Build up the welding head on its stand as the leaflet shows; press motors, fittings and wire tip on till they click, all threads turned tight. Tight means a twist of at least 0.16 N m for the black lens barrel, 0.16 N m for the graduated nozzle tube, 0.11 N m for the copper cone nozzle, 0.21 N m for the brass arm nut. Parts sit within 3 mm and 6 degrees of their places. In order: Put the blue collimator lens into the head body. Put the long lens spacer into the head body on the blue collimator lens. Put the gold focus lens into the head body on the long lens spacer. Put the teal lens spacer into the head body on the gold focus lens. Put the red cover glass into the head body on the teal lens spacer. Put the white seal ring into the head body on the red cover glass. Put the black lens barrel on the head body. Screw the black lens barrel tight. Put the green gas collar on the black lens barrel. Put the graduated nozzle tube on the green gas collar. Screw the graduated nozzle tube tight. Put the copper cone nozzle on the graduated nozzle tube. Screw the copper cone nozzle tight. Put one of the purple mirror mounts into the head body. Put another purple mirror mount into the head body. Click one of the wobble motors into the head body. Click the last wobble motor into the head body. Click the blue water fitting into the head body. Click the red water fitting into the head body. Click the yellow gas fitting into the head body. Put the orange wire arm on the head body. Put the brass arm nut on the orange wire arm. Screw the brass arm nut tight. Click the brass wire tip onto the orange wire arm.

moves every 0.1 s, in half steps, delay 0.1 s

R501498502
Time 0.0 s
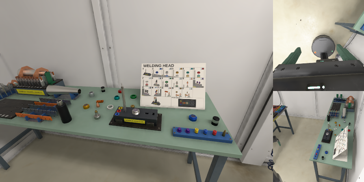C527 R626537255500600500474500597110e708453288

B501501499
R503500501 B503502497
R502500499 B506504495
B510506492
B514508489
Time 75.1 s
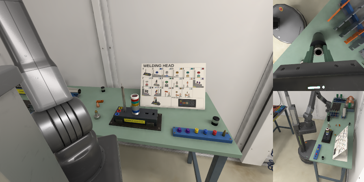C527 R387596405500600500438500578028e413463356

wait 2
R504486497
R508470498
R531458494
R561450488
R583448484
R595448484
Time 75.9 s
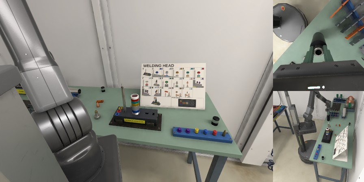C527 R393588404500600500438500578028e420459350

R597448484500502500500
R599448483
R599450483
R599450483500502500500
R599450483
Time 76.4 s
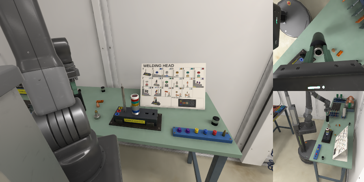C527 R420575399500600500439500579028e440452335

R599450483
R599452483500502498500
R599452483
R599452483
R599452483
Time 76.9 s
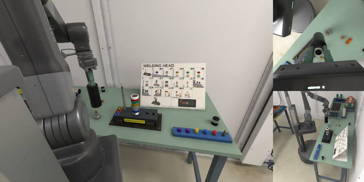C527 R447562393499600500440500580028e450450318

R598452481500502498500
R600452481
R601456487
R601460497
R597472520500498498500
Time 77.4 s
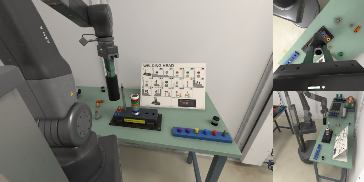C527 R474549388500600500441500581028e448451309

R590486544500496500500
R569508554500494500500
R549526552
R527528534
R509524513500498498500
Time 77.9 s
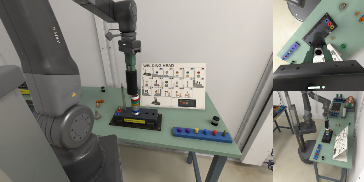C527 R496548397499600500438500579028e452450326

R500512502
R498502500
hold
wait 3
R496498499
hold
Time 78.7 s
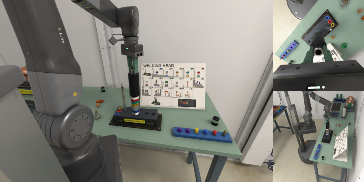C527 R497552399500600500438500578028e453451329

hold
hold
R498504500
R498510500
R498514500
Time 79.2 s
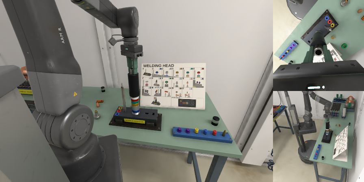C527 R497553399500600500438500578028e453451330

R500518498
R500526498
R498534498
R498536500
R500536500
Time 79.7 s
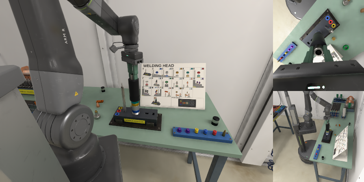C527 R497561399500600500438500578028e455451333

R500536498
R498534498
R498536498
R500536498
R500536498
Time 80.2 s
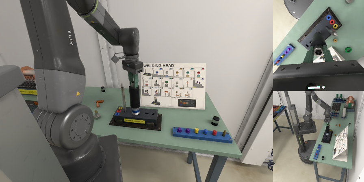C527 R497572399500600500438500578028e457452340

R498534498
R498528498
R498524498
R500518498
R500512498
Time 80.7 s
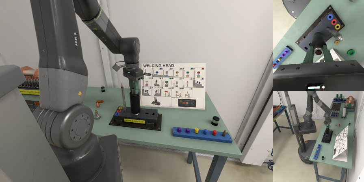C527 R497581399500600500438500578028e460454347

R500504498
hold
hold
R498500500502524500500
R498500500502552500500
R498500500500580500500
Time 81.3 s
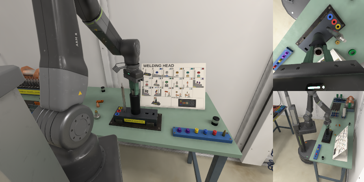C527 R497582399500600500449500586027e460455348

R498500500500600500500
R498500500500606500500
R498500500500608500500
R498500500500608500500
R498500500500608500500
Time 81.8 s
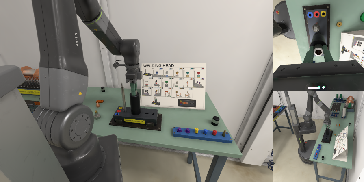C527 R497582399500600500531500595027e460455348

R498500500500610500500
R498500500500610500500
R498500500500608500500
R498500500500608500500
R498500500500608500500
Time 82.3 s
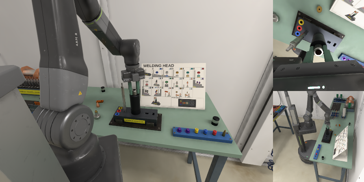C527 R497582399500600500598500521027e460455348

R498500500500610500500
R498500500500610500500
R498500500500608500500
R498500500500608500500
R498500500500608500500
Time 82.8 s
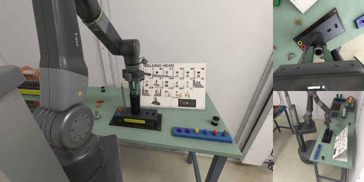C527 R497582399500600500568500426027e460455348

R498500500500610500500
R498500500500610500500
R498500500500608500500
R498500500500608500500
R498500500500608500500
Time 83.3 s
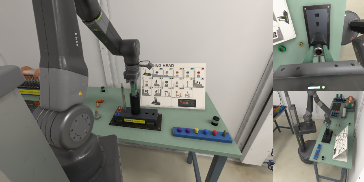C527 R497582399500600500470500405027e460455348

R498500500500610500500
R500500500500610500500
R500500500500606500500
R498500500500588500500
R498500500500568500500
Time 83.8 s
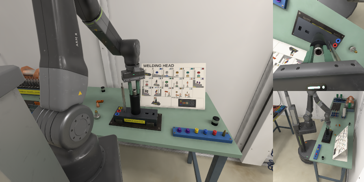C527 R497582399500600500403500477027e460455348

R498500500500546500500
R500500500500526500500
hold
R500500500500502500500
hold
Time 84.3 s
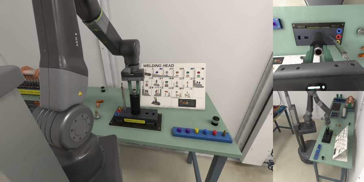C527 R497582399500600500401500516027e460455348

hold
R498502500500500500510
R498502500500500500508
hold
hold
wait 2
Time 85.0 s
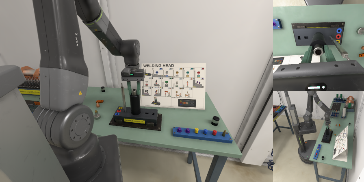C527 R496582399500600500401500516035e460455348

R500498498500486500500
R500496498500462500500
R500496498500436500500
R498498498500412500500
R498500500500396500500
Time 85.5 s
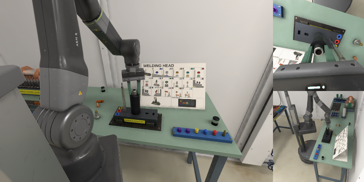C527 R497582399500600500402500479035e460455348

R500500500500392500500
R500498498500392500500
R498498498500390500500
R498500498500390500500
R500500498500392500500
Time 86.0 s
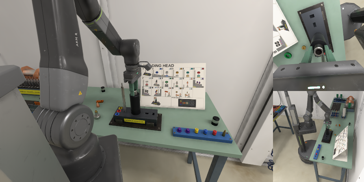C527 R496582399500600500468500405035e460455348

R500500498500392500500
R500498500500392500500
R498498500500390500500
R498500498500390500500
R500500498500392500500
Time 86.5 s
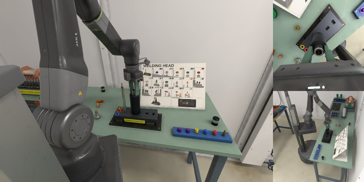C527 R496582399500600500566500425035e460455348

R500500498500392500500
R498498498500392500500
R498498498500392500500
R500500500500390500500
R500500500500390500500
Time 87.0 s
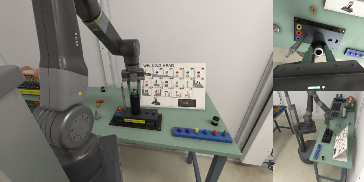C527 R496582399500600500598500519035e460455348

R498498498500392500500
R498498498500392500500
R500500498500402500500
R500500500502420500500
R500498500502444500500
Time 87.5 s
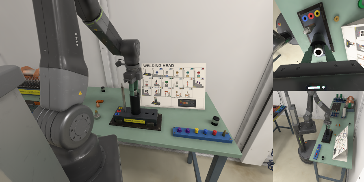C527 R497582399499600500538500592035e460455348

R498498498500466498500
R498500498500482498481
hold
hold
hold
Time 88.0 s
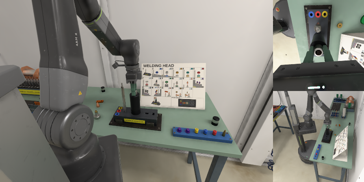C527 R496582399500600500515500599027e460455348

hold
hold
R500498500500514500500
R500498500500536500500
R500498500500564500500
R500498500500590500500
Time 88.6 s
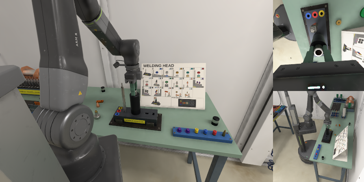C527 R496582399500600500535500594027e460455348

R500498500500604500500
R500498500500608500500
R500498500500608500500
R500498498500608500500
R500498498500610500500
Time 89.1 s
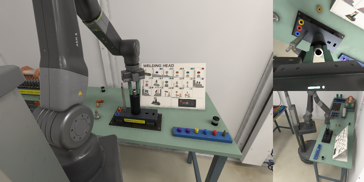C527 R496582399500600500598500522027e460455348

R500500498500610500500
R498500498500608500500
R498500498500608500500
R498500498500608500500
R498500498500610500500
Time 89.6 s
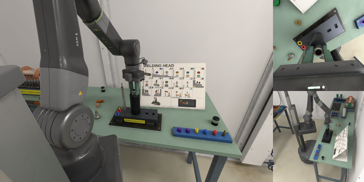C527 R497582399500600500568500426027e460455348

R498500498500610500500
R498500500500608500500
R498500500500608500500
R498500500500608500500
R498500500500610500500
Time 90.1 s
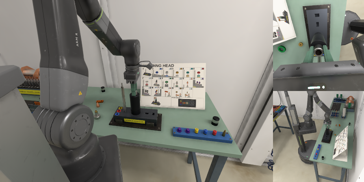C527 R497582399500600500470500405027e460455348

R498500500500610500500
R498500500500608500500
R498500500500608500500
R498500500500598500500
R498500500500580500500
